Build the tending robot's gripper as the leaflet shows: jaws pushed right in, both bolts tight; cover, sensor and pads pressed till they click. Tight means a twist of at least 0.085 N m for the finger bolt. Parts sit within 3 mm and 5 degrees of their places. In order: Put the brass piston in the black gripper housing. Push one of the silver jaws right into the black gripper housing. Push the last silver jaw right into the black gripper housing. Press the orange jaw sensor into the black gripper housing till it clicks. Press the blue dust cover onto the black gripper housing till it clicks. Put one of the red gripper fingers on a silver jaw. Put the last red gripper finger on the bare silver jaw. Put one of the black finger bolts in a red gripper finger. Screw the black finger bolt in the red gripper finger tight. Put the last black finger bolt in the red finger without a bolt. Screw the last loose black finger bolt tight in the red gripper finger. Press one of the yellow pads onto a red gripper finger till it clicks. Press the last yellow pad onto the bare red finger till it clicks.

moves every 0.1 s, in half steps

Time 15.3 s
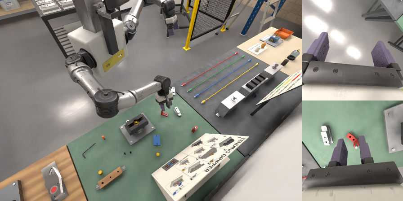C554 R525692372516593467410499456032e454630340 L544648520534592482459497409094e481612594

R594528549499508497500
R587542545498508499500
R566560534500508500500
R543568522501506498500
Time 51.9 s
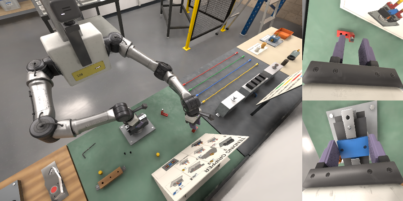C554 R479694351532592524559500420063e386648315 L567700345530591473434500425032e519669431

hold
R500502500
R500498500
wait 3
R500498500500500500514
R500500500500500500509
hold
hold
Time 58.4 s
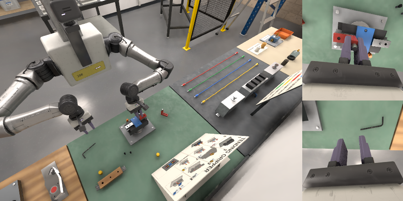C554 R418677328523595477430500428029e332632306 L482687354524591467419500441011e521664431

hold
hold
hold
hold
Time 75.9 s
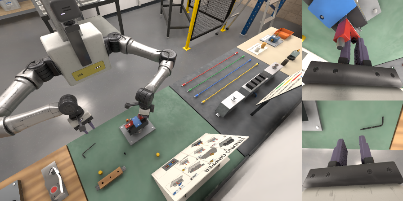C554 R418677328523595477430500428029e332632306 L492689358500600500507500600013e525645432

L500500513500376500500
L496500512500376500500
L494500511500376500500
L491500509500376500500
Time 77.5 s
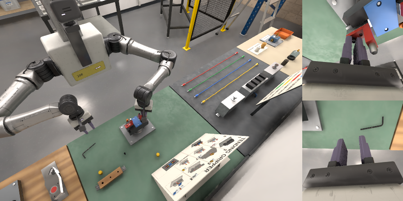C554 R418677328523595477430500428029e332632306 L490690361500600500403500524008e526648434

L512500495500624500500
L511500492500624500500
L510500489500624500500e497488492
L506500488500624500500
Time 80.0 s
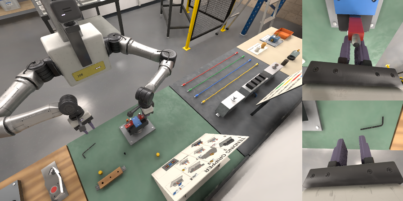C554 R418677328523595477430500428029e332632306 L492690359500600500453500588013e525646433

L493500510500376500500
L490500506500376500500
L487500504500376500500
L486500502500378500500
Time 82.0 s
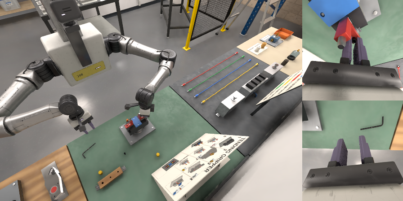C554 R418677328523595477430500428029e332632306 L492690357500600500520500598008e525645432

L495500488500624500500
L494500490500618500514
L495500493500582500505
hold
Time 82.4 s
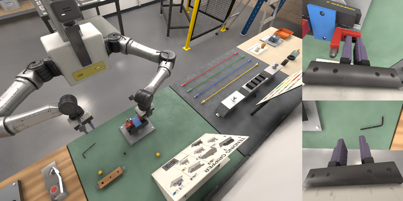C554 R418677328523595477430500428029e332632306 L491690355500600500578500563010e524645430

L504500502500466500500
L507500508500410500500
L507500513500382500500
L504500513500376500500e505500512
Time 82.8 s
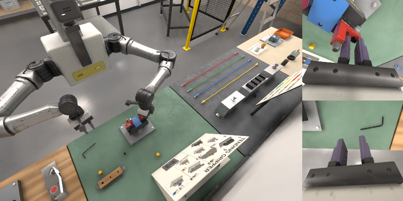C554 R418677328523595477430500428029e332632306 L492690357500600501528499596013e525646431

L501500512500376500500e504498509
L499498511498376499500e505502512
L495500513500376500500e505502512
L494500512500374500500e502504505
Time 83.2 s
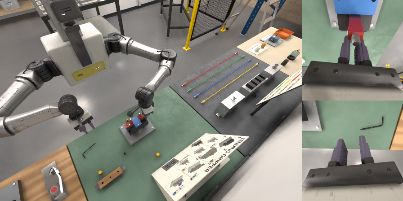C554 R418677328523595477430500428029e332632306 L491689360500600500444500583013e525646433

L491500509500376500500e502508505
L489500508500376500500e501506503
L488500505500376500500
L487500502500376500500
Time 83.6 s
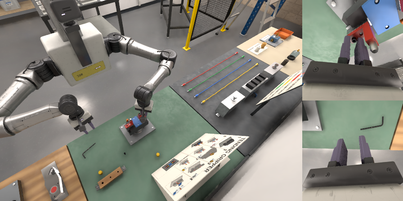C554 R418677328523595477430500428029e332632306 L489689361500600500400500510013e526647434

L488500498500376500500
L488500496500384500487
L490500497500418500500
L496500500500458500500
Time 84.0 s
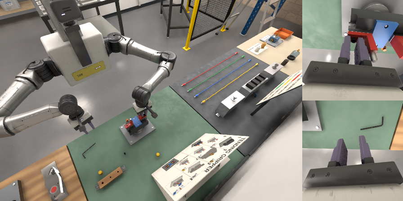C554 R418677328523595477430500428029e332632306 L487689360500600500417500444010e525648433

L498500499500484500500
hold
hold
hold
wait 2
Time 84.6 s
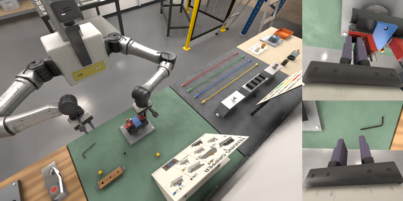C554 R418677328523595477430500428029e332632306 L487689360500600500419500441008e525649433

L506500501500550500500
L512500504500598500500
L514500503500622500500
L513500500500622500500e503488504
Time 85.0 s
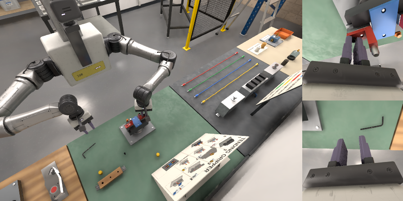C554 R418677328523595477430500428029e332632306 L489689361499600500400499502008e525648434

L513500496500624500500
L513500493498624499500
L511500492498624499500
L510500489498624499500
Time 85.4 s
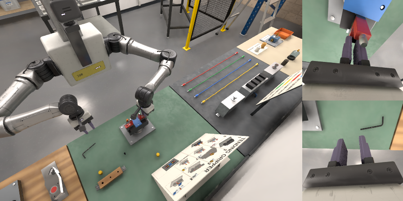C554 R418677328523595477430500428029e332632306 L491690360500600500430500571008e526646434

L506500488500624500500
L505500487500624500500
L500500487500624500500
L498500486498624499500
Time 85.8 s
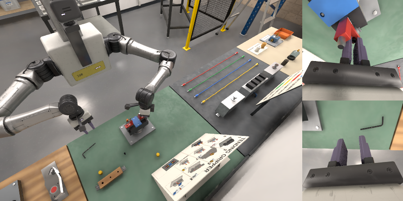C554 R418677328523595477430500428029e332632306 L492690358500600501510500599008e525646432

L495500488498622499500e497490492
L494500490500616500514
L495500493500582500505
R500498500
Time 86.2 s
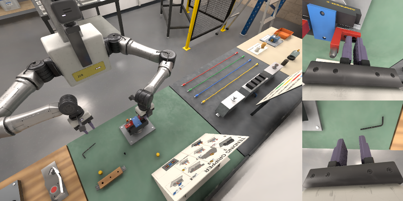C554 R418677328523595477430500428029e332633306 L491690355500600500578500563008e524645430

L504500502500466500500
L506500505500410500500
L508500511500382500500
L504500513500376500500
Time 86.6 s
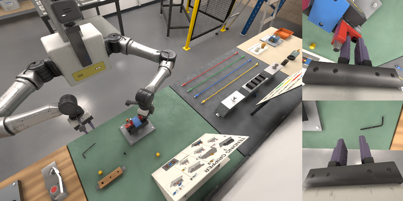C554 R418677328523595477430500428029e332633306 L492690357500600500528500596013e525645431

L502500514500376500500
L498500512500376500500
L496500512500376500500
L494500512500376500500e502498505
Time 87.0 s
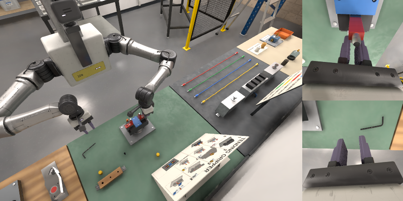C554 R418677328523595477430500428029e332633306 L492689359500600500444500583013e525647433

L492500511500376500500
L489500508500376500500
L487502502500376500500
L486500502500376500500
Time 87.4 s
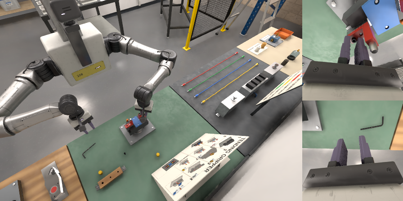C554 R418677328523595477430500428029e332632306 L489690361500600500401500510013e525647434

L487500500500376500500
L488500498500382500487
L493500496500418500500
L496500498500466500500
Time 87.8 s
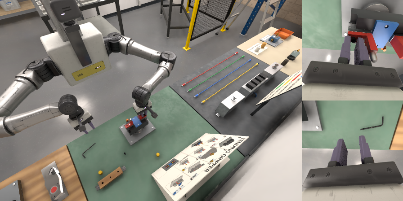C554 R418677328523595477430500428029e332632306 L487690360500600500417500445009e525649433

L504500502500534500500e502488501
L510500503500590500500
L514500503500618500500
L513500500500624500500
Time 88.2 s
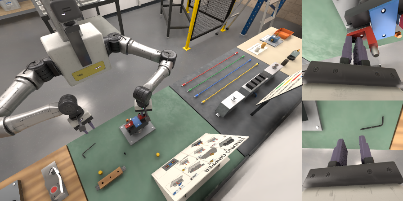C554 R418677328523595477430500428029e332632306 L489690361500600500400500502009e525647434

L513500498500624500500
L513500496500624500500
L511500492500622500500
L510500489500624500500
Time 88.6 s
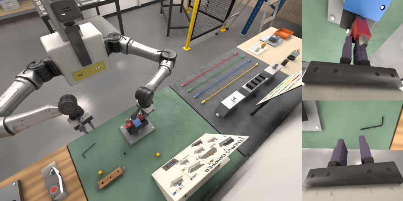C554 R418677328523595477430500428029e332632306 L491690360500600500438499578009e526647434

L506500488498624499500
L505500487498624499500
L500500487500624500500
L498500486500624500500e494490486
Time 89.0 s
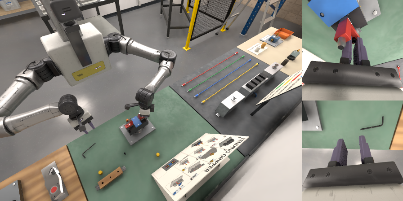C554 R418677328523595477430500428029e332632306 L492690358500600500510500600009e525646432

L496500487500624500500e494490486
L495500488500616500514e495494488
L495500493500582500504e496498491
L497500496498542499500
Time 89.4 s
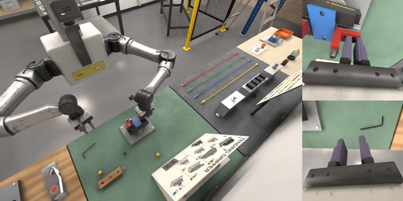C554 R418677328523595477430500428029e332632306 L491690356500600501576499565009e524645430

L499500497498514499500
hold
hold
hold
hold
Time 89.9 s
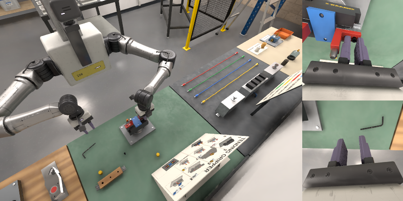C554 R418677328523595477430500428029e332632306 L491690355501600500580500560013e524644430

hold
L504500505499452502500
L507500508499404502500
L507500513500378500500
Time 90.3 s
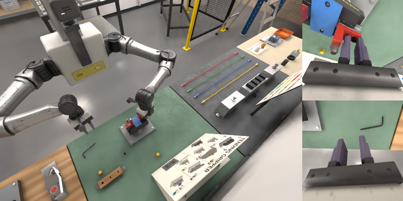C554 R418677328523595477430500428029e332632306 L492690356500600500557500582013e524645431

L504500513500376500500
L501500512500376500500
L498500512500376500500e503498506
L496498512500376500500
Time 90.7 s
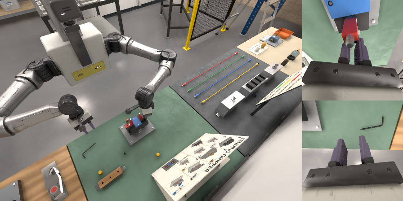C554 R418677328523595477430500428029e332632306 L492690359500600500474500597013e525646433

L496498512500376500500
L493500510500376500500
L487502507500376500500
L487500504500376500500
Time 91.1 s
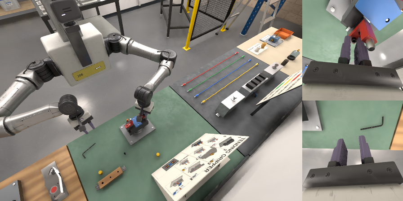C554 R418677328523595477430500428029e332632306 L490690361500600500405500531013e526647434

L487500502500376500500
L487500500500376500500e497504494
L488500498500384500487e496500491
L490500497500418500500
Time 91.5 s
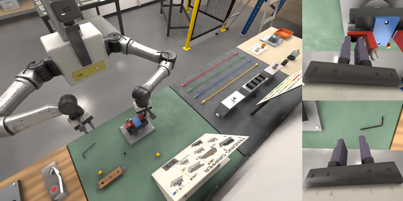C554 R418677328523594477430500428029e332632306 L487690360500600500413500451013e525648433

L496500498
L504498502500534500500
L510500503499590502500
L514500503499618502500
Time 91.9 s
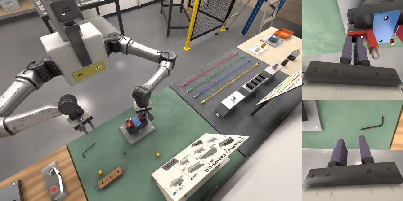C554 R418677328523595477430500428029e332632306 L488690361500600500402500481009e525648433

L513500500500622500500
L513500496500624500500
L513500493500624500500
L511500492500624500500
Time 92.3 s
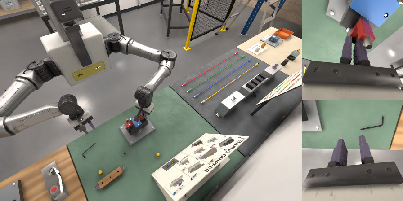C554 R418677328523595477430500428029e332632306 L491690360500600500422499563009e525647434

L509500491498624499500e498488495
L506500488498624499500
L505500487500624500500
L500500487500624500500
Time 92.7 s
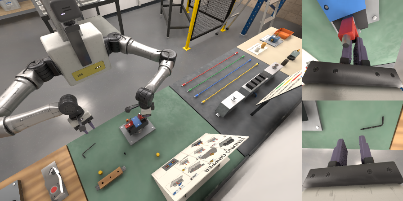C554 R418677328523595477430500428029e332632306 L492690358500600500498500600009e525645433

L498500487500624500500
L495500488500624500500
L494500490500616500514
L495500493500582500504
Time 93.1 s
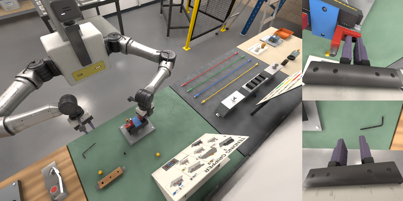C554 R418677328523595477430500428029e332632306 L491690356500600500573500568009e524645431

hold
L504500502500466500500
L508500506500410500500
L508500511500382500500
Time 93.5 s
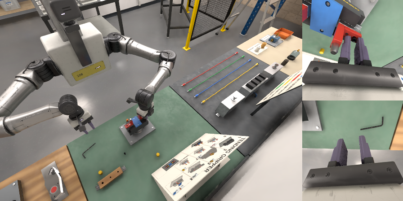C554 R418677328523595477430500428029e332632306 L492690356500600500548500588013e524645431

L504500513500378500500e504498509
L500500513500376500500e504496509
L498498512500374500500
L496500512500376500500
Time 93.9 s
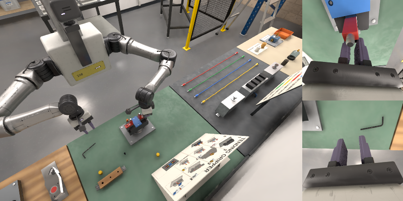C554 R418677328523595477430500428029e332632306 L492689359500600500463500593013e525645433

L494500512500376500500
L491500509500376500500
L489500508500376500500
L488500505500376500500
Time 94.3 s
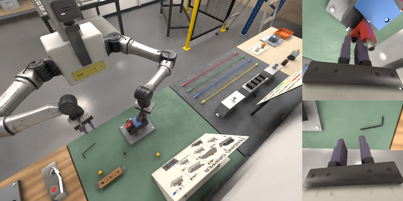C554 R418677328523595477430500428029e332632306 L490690361500600500405500531013e525647434

L487500502500376500500e499500497
L487500500500376500500
L488498496500384500487
L491500495500418500500
